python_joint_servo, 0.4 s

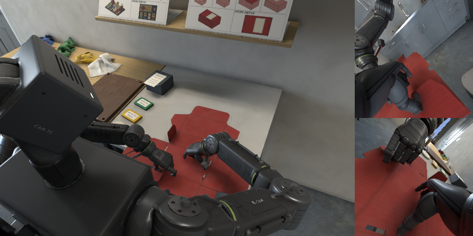R joints 56 38 -82 96 80 -45 -30, 461 -50 10, 1 1 -100, 17 99 1, 62, tips 12 -11 103, 14 89 104, 5 37 62, -8 34 56, -18 33 50. L joints 45 44 -79 115 73 -43 -29, 358 23 21, 0 -14 -99, -4 99 -14, 26, tips 11 -14 90, 13 -68 91, 5 -36 62, -8 -34 56, -18 -33 50. Torso joints 715. Base. Camera -62 -314 817, 62 38 -69, 46 -89 -8
right.servo_j([0.972, 0.666, -1.432, 1.676, 1.388, -0.790, -0.530])
right.gripper.move(0.062)
right.move_thumb(0.012, -0.011, 0.103)
right.move_index(0.014, 0.089, 0.104)
right.move_middle(0.005, 0.037, 0.062)
right.move_ring(-0.008, 0.034, 0.056)
right.move_little(-0.018, 0.033, 0.050)
left.servo_j([0.785, 0.773, -1.374, 2.000, 1.269, -0.743, -0.498])
left.gripper.move(0.026)
left.move_thumb(0.011, -0.014, 0.090)
left.move_index(0.013, -0.068, 0.091)
left.move_middle(0.005, -0.036, 0.062)
left.move_ring(-0.008, -0.034, 0.056)
left.move_little(-0.018, -0.033, 0.050)
torso.move(0.715)
base.move(0.000, 0.000, 0.000)

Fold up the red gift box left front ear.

right.servo_j([0.954, 0.656, -1.438, 1.648, 1.393, -0.774, -0.551])
right.gripper.move(0.047)
right.move_thumb(0.019, 0.008, 0.107)
right.move_index(0.014, 0.075, 0.107)
right.move_middle(0.005, 0.036, 0.063)
right.move_ring(-0.008, 0.034, 0.055)
right.move_little(-0.017, 0.033, 0.050)
left.servo_j([0.764, 0.732, -1.387, 1.944, 1.248, -0.719, -0.516])
left.gripper.move(0.029)
left.move_thumb(0.012, -0.012, 0.091)
left.move_little(-0.018, -0.033, 0.051)
torso.move(0.714)
